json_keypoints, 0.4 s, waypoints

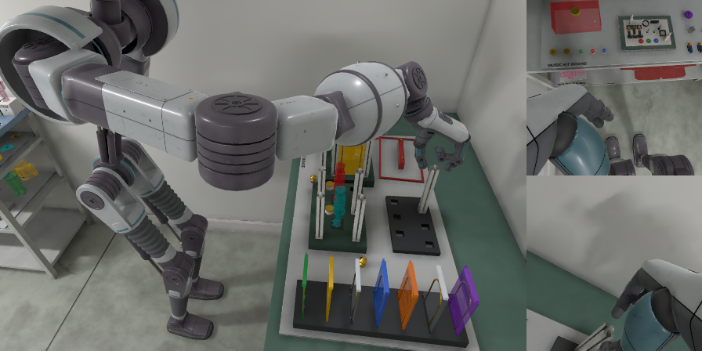R 872 -73 1036, 3 0 -100, 100 -10 3, 22, tips 22 28 153, 23 86 155, 9 54 93. L 233 136 786, -56 -50 -66, -69 -15 71, 119, tips 21 14 152, 30 -130 154, 6 -130 154. Base. Camera 600 -828 1635, -17 74 -65, 98 16 -7
{"right": {"points": [869.0, -72.5, 1155.6, 851.4, -70.9, 1035.1, 892.8, -74.9, 1036.1], "thumb": [21.7, 28.1, 152.9], "index": [22.7, 86.4, 154.9], "middle": [8.8, 54.0, 92.9]}, "left": {"points": [300.1, 196.5, 865.0, 184.9, 125.2, 835.1, 281.0, 146.7, 737.0], "thumb": [21.4, 13.5, 151.9], "index": [29.9, -129.6, 153.6], "middle": [5.8, -130.1, 154.5]}, "base": [0.0, 0.0, 0.000]}

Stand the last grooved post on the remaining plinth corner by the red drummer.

{"right": {"points": [868.9, -72.1, 1132.9, 855.8, -70.8, 1012.5, 888.8, -73.9, 1013.4], "thumb": [21.0, 33.5, 152.9], "index": [22.7, 78.2, 154.9], "middle": [8.0, 54.0, 92.3]}, "left": {"points": [299.9, 196.3, 865.1, 185.2, 124.4, 835.3, 281.3, 146.0, 737.3]}, "base": [0.0, 0.4, 0.000]}
